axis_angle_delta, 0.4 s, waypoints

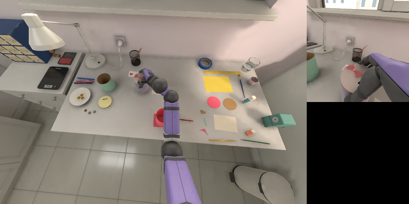R 668 -108 124, 36 43 -83, 89 -42 17, 92, tips 15 -9 122, 21 100 120, 3 95 123, -12 93 120, -28 92 103. Base. Camera 254 -23 694, 36 -16 -92, -40 -92 0

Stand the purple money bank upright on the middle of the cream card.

position: -4.4 -8.7 -0.9; rotation: 0.06 -0.06 -1.00 13.3; gripper: 7.7; thumb: 0.0 1.8 0.3; index: -0.1 -0.9 0.2; middle: 0.1 -0.9 0.0; ring: 0.0 0.0 0.0; little: 0.0 0.0 0.0
base: 0.0 0.0 0.0
